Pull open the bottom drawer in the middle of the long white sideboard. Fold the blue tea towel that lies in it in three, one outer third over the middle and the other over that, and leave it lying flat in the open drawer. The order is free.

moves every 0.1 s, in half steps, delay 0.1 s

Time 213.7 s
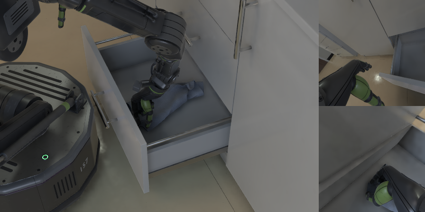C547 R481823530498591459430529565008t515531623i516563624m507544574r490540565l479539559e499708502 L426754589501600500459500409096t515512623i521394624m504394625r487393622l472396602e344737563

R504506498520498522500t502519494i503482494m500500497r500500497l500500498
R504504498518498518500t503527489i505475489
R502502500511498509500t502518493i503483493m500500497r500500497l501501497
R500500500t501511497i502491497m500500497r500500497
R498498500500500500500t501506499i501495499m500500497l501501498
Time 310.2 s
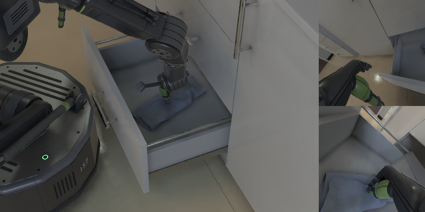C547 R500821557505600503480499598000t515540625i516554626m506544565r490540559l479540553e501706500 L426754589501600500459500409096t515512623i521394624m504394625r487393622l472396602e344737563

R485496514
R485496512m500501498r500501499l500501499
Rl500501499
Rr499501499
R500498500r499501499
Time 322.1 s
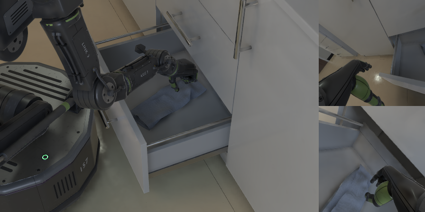C547 R510808559506600504570493571018t515524624i515570625m507544574r490540566l478539559e454736479 L426754589501600500459500409096t515512623i521394624m504394625r487393622l472396602e344737563

R465462449
R474470460
R484484477
hold
R500498500
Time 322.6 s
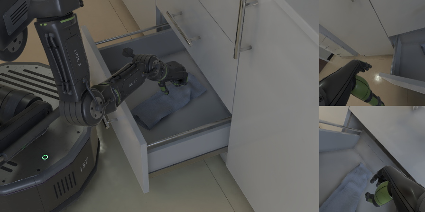C547 R504802550506600506570491571018t515524624i515570625m507544574r490540566l478539559e449733467 L426754589501600500460500409096t515512623i521394624m504394625r487393622l472396602e344737563

hold
R502498498
R507500485
R513498469
R520496458
R522496454
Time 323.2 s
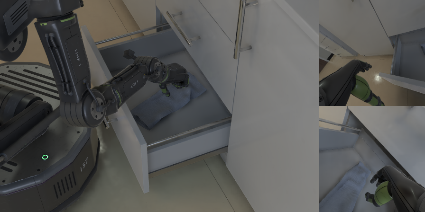C547 R506802546506600506570491571018t515524624i515570625m507544574r490540566l478539559e452730463 L426754589501600500459501409096t515512623i521394624m504394625r487393622l472396602e344737563

R518496456
R515496464
R510496481
hold
R500500500
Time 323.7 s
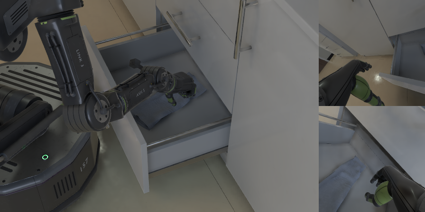C547 R510801537506600506570491571018t515524624i515570625m507544574r490540566l478539559e454726457 L426754589501600500460500409096t515512623i521394624m504394625r487393622l472396602e344737563

hold
hold
hold
R491474493t500487500i500512500
R481450486t500480500i500520500
R476432478
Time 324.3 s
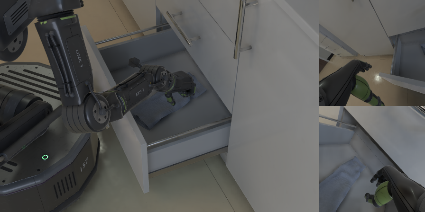C547 R508796535506600506570491571032t515514624i515580626m507544574r490540566l478539559e453724454 L426754589501600500459500409096t515512623i521394624m504394625r487393622l472396602e344737563

R473424475
R475416468502500498500
R476414464504500496500
R478412462505500493500
R480414462505500493500
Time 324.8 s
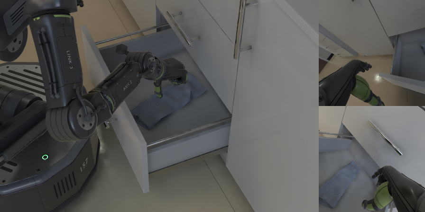C547 R502774527509599509570487571048t515504624i515589625m507544574r490540566l478539559e447714440 L426754589501600500459500409096t515512623i521394624m504394625r487393622l472396602e344737563

R485428467506500495500
R487444475504500498500
R493468487
hold
hold
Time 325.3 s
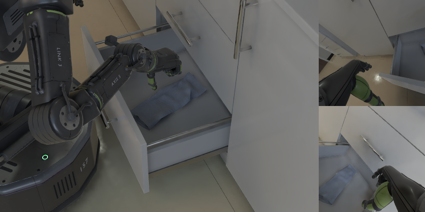C547 R499762522512599512569483570048t515504624i515589625m507544574r490540566l478539559e443705433 L426754589501600500460500409096t515512623i521394624m504394625r487393622l472396602e344737563

hold
hold
hold
hold
hold
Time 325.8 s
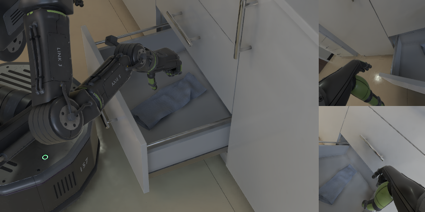C547 R499762522512599512569483570048t515504624i515589625m507544574r490540566l478539559e443705433 L426754589501600500459501409096t515512623i521394624m504394625r487393622l472396602e344737563

hold
hold
hold
hold
hold
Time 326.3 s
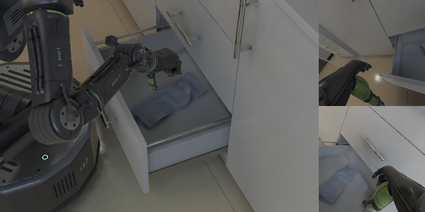C547 R499762522512599512569483570048t515504624i515589625m507544574r490540566l478539559e443705433 L426754589501600500459501409096t515512623i521394624m504394625r487393622l472396602e344737563

done
